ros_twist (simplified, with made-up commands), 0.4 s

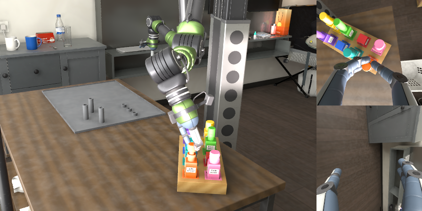R 225 -539 79, 26 -58 -77, 31 -71 63, 126, tips 0 -75 146, 12 74 147, -12 74 147. L 218 800 137, -33 -24 -91, -21 96 -18, 10, tips 0 12 145, 12 -6 144, -12 -23 147. Base. Camera 430 1627 574, -12 -92 -36, -99 12 2

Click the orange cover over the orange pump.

right_twist: {linear: {x: 0.000, y: 0.000, z: 0.000}, angular: {x: 0.00, y: 0.00, z: 0.00}}
right_gripper: {position: 0.126}
right_thumb: {thumb_x: 0.000, thumb_y: 0.000, thumb_z: 0.000}
right_index: {index_x: 0.000, index_y: 0.000, index_z: 0.000}
right_middle: {middle_x: 0.000, middle_y: 0.000, middle_z: 0.000}
left_twist: {linear: {x: 0.001, y: 0.000, z: -0.020}, angular: {x: 0.00, y: 0.00, z: 0.00}}
left_gripper: {position: 0.000}
left_thumb: {thumb_x: 0.000, thumb_y: 0.000, thumb_z: 0.000}
left_index: {index_x: 0.000, index_y: 0.000, index_z: 0.000}
left_middle: {middle_x: 0.000, middle_y: 0.000, middle_z: 0.000}
cmd_vel: {linear: {x: 0.000, y: 0.000}, angular: {z: 0.000}}
